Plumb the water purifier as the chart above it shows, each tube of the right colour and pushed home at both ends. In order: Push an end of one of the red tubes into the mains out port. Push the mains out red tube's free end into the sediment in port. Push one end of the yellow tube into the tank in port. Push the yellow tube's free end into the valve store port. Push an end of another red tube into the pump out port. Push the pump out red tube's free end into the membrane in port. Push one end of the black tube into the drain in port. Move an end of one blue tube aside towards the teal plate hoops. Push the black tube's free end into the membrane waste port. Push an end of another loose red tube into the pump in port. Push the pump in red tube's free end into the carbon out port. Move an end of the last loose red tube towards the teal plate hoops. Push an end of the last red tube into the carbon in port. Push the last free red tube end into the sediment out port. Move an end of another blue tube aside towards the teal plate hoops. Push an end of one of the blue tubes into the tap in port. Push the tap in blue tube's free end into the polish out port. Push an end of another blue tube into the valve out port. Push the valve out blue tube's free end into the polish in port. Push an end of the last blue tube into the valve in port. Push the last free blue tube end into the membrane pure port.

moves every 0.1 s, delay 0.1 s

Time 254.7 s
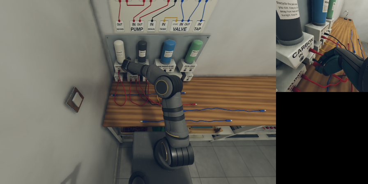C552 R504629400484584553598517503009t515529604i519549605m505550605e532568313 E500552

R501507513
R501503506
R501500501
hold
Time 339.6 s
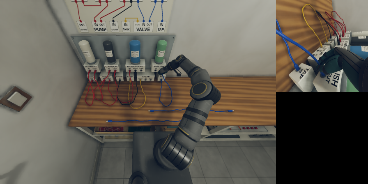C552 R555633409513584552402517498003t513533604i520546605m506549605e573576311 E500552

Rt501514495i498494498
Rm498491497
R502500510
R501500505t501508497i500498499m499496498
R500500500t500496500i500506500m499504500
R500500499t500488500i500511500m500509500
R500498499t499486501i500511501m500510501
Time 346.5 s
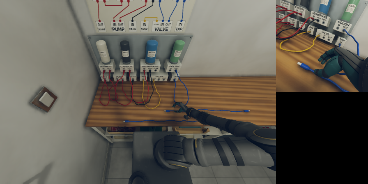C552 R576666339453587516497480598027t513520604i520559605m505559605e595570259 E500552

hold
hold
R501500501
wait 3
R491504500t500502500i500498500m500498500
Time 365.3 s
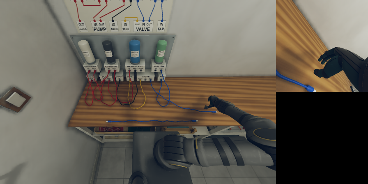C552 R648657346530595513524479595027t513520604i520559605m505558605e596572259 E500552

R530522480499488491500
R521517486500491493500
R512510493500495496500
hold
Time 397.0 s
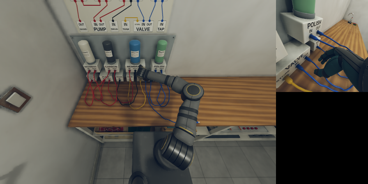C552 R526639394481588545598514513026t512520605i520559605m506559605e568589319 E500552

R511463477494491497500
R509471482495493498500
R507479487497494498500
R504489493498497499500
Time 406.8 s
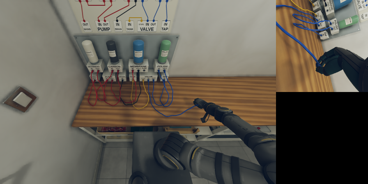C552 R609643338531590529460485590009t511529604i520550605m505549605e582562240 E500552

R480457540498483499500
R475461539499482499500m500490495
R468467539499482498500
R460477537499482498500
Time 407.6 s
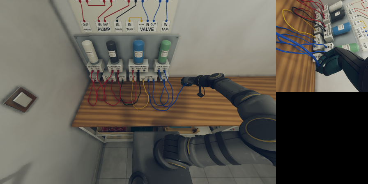C552 R584621365520591537423491563008t511529604i520550606m505549605e577553262 E500552

R445505526500484498500
R444504526500484498500m499493497
R444504526500484498500
R444504526500484498500
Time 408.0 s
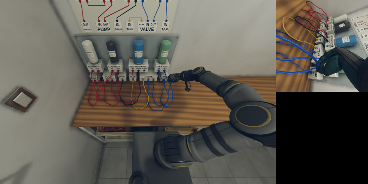C552 R563622375515590541411494546009t511528604i520550606m506550605e577555272 E500552

R444504525500484498500t503518493i499491496m499492496
R444504525500484498500t504520492i499490496m499491496
R444504525500485498500t504522491i498489495m499490495
R445504526500485498500
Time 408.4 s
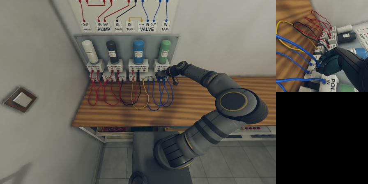C552 R542624384508590543404496526009t510529604i520550605m505550605e576558286 E500552

R447504526500485498500
R455506527500487498500
R464509528500490499500
R478511527501494499500
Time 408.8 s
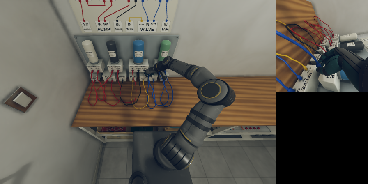C552 R522625394503590543400499508009t510529604i520550605m505550605e570564301 E500552

R489512526
R497512523
R500511520500500500500
R501507512
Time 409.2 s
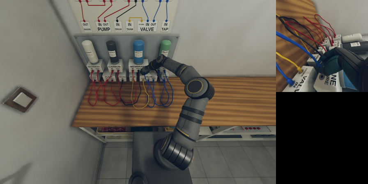C552 R516630403501590544400500502009t510529604i520550605m505550605e565573312 E500552

R501503505
Rt504518493i499490496m500491496
R500499500t504515495i499492497m500493497
hold
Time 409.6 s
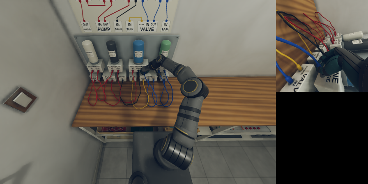C552 R516632407501590544400500502009t510529604i520550605m505550605e563576314 E500552

Rm500493497
hold
R501499499
hold
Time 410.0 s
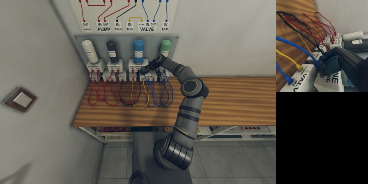C552 R516632407501590544400500502009t511528604i520550605m505550605e563576314 E500552

hold
hold
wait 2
R500499500501501500500
R500499501501503500500
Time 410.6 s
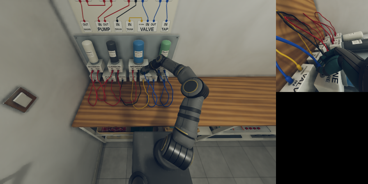C552 R516632406501590544400500502009t511528604i520550605m505550605e564576314 E500552

R500499501502504500500
R500500502
R500500503501502500500
R500500505
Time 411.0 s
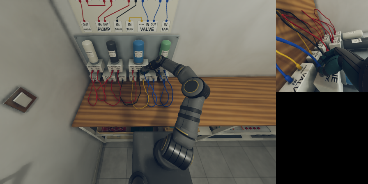C552 R516632407503589545400500506009t511528604i520550605m505550605e564574313 E500552

R500499506
R501499505
hold
R501500501t504518493i498491497m499492496
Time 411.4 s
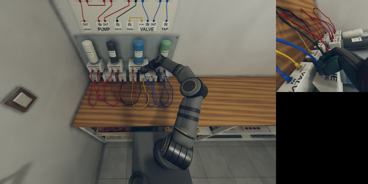C552 R516632409503589546400500506009t511528604i520550605m505550605e563575315 E500552

Rt504520493i498490497m499491496
Rt504522491i498489496m499489495
hold
R501499501t505524489i498487494m500488494
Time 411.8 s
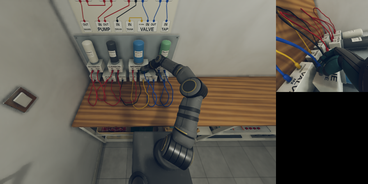C552 R516632409503589546400500506009t511529604i520550605m505550605e563576315 E500552

R501500503t505527488i497486494m500486493
R501500505i497486494m499486493
R501501506t505525489i497487495m498488494
R501501507t505527487i498486494m497487493
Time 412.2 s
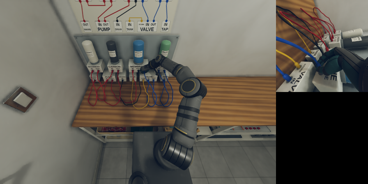C552 R516632410503589545400500506008t511529604i520550605m506550605e562576315 E500552

R501501507
R501501506i497485494m499486493
hold
hold
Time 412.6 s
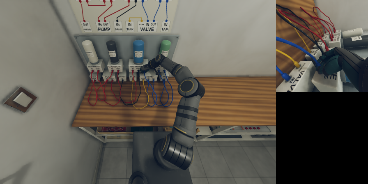C552 R516632411503589546400500506008t512530604i521550605m506550605e561577317 E500552

R501501503
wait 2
R501500501t501514495i499492497m498493497
R501499499t499500500i500499500m500499500
R501500495502499500500t500499500i500501500m500501500
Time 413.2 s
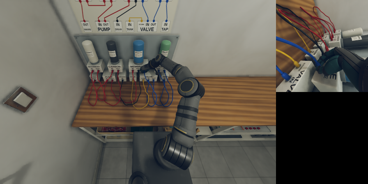C552 R516632411503589546400500506009t512529604i520551606m507550605e561578317 E500552

R501502490503497500500t500499500i499502500m501502500
R500503486504496500500t501499500i499502500m500502500
R500504485504496500500t501498500i500503500m500503500
R500504486504496500500t501495500i500504500m499505500
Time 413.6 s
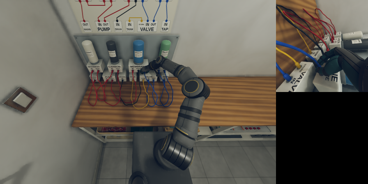C552 R516632407502587549400500503014t512527604i520553606m508553606e564575314 E500552

R501503487504496500500t501495500m499504500
R501502492t501497500m498502500
Rt500499500
R500500499
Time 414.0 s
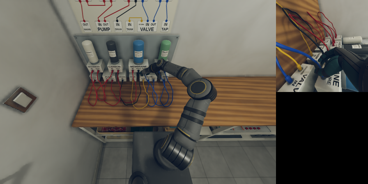C552 R516633404500585553400500499022t513522604i520557606m506557606e568573310 E500552

Ri500499500
hold
Rt500503500i500496500m500496500
Rt500505500i500494500m500494500
Rt500505500i500493500m500494500
Rt500505500i500494499m500494499
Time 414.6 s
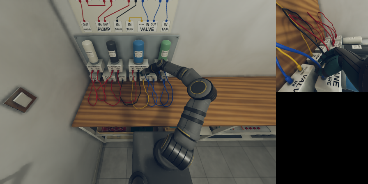C552 R516634403500585553400500499017t513524604i520553606m506554606e569573310 E500552

Rt500504500
Rm500499500
Rt501510497i499494499m499495498
Rt500502500i500499500m500499500
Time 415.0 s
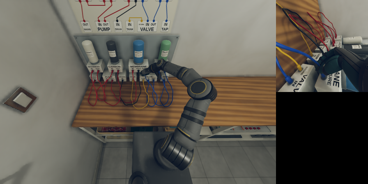C552 R516634404500585553400500499006t513529605i520548605m506548605e569573310 E500552

R500500501t501509497i499497499m500496498
R500499504t502518493i499493497m499491496
R501499507t502522491i498490496m499489495
R502499509t502520492i498492497m499490495
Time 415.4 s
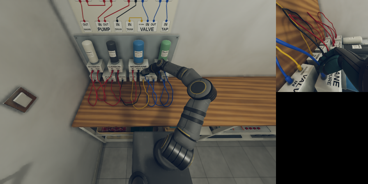C552 R516634404500585553400500499003t513531604i520546605m506548605e568573311 E500552

R502500511t502518492i498493497
R503500513t501516494i499494498m499491496
R503500514t501514495i499495498m499492497
R503501515t501513495
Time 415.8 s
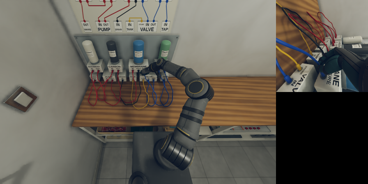C552 R516633406499585552400500498002t513532604i519545604m506548605e567575313 E500552

R503501515t501512496i499496499m499492497
R502501512t501511496m499493497
Rt501512495i499495498m499492497
Rt500512496
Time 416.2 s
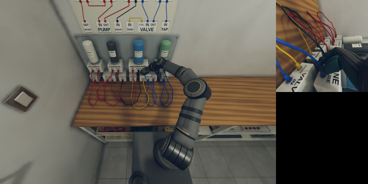C552 R516633408499585552400500498003t514532604i520546605m506548605e566576315 E500552

hold
Rt501517493i498493497m498490496
Rt501519492i498491496m498489495
hold
Ri499492497
R502500505t500511496i499497499m499495498
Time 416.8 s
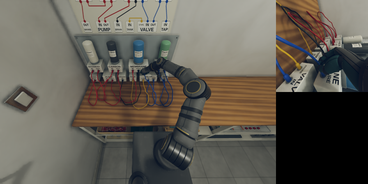C552 R516633408499586552400500498002t514533604i519545605m506548605e566577315 E500552

R501499500t499497500i500507501m500505500
R500499499t499487501i500514501m500511501
R500498499t498484501i500514500m499512500
R500489496i500510500
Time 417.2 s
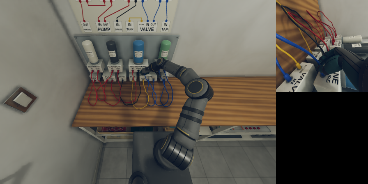C552 R516633406500585553400500499010t514530604i520552605m506553605e567575312 E500552

R500477490t499494500i500504500
R500468478m500501500
R501466467500501500500
R500469461497507501500
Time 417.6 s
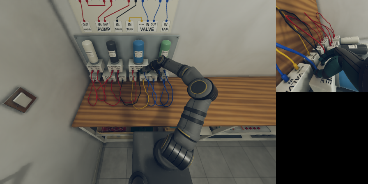C552 R516626402500585553400500499031t512518604i520561606m505561605e568570308 E500552

R499474463495514502500
R498480471493519502500
R498485479492520502500
R498487485492520502500
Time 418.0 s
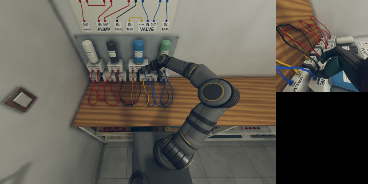C552 R516616389506587549401499514031t512518604i520561606m505561605e566557294 E500552

R498488488492520502500
R498488489493520502500
R498490490494519502500
R499491492495515502500
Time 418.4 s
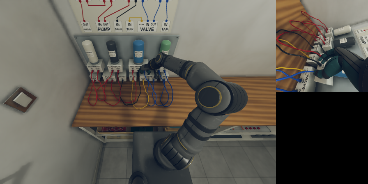C552 R516612383515592537408499539031t512518604i520561606m505561605e556550286 E500552

R499494494496510501500
R500496497498506501500
hold
hold
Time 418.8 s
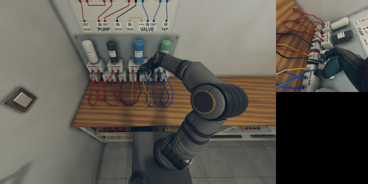C552 R515609381518594530415500553031t512518604i520561606m505561605e551547282 E500552

R501500500
hold
hold
hold
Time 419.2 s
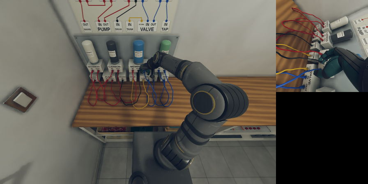C552 R515609381518594530416499554031t512518604i520561606m505561605e551547282 E500552

hold
hold
hold
hold
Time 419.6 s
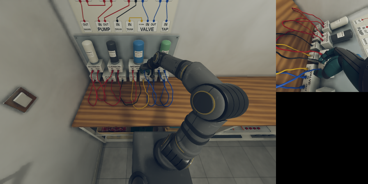C552 R515609381518594530416499554031t512518604i520561606m505561605e551547282 E500552

done
